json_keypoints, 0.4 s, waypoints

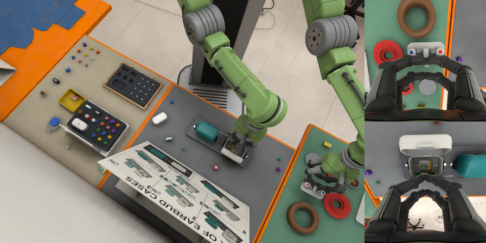R 483 77 65, 0 0 -100, -42 -91 0, 0, tips 18 -7 145, 18 8 145, -18 5 145, -18 -5 145. L 605 319 64, 28 -13 -95, -42 -91 0, 4, tips 19 11 131, 18 -9 131, -18 -6 130, -18 6 130. Base. Camera 741 -102 853, -35 -4 -94, -11 99 0
{"right": {"points": [483.6, 77.1, 185.1, 487.6, 86.6, 65.2, 479.2, 68.4, 65.1], "thumb": [18.5, -7.4, 144.9], "index": [18.4, 7.5, 145.0], "middle": [-18.4, 4.9, 145.3], "ring": [-18.4, -5.2, 145.1]}, "left": {"points": [571.1, 334.6, 177.7, 599.5, 307.6, 63.7, 609.7, 329.5, 63.6], "thumb": [18.8, 10.8, 131.3], "index": [18.4, -9.3, 131.3], "middle": [-18.4, -6.1, 129.6], "ring": [-18.4, 6.2, 129.5]}, "base": [0.0, 0.0, 0.000]}

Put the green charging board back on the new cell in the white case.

{"right": {"points": [497.2, 67.8, 169.1, 501.6, 77.1, 49.1, 493.2, 58.9, 49.0], "thumb": [18.5, 10.1, 135.4], "index": [18.4, -18.0, 129.5], "middle": [-18.4, -23.2, 127.8], "ring": [-18.4, 22.4, 127.6]}, "left": {"points": [571.4, 334.6, 177.5, 600.8, 309.5, 63.4, 609.2, 327.7, 63.4], "thumb": [18.8, 6.7, 129.0], "index": [17.4, -3.2, 128.1], "middle": [-18.4, -2.8, 127.6], "ring": [-18.4, 2.9, 127.6]}}
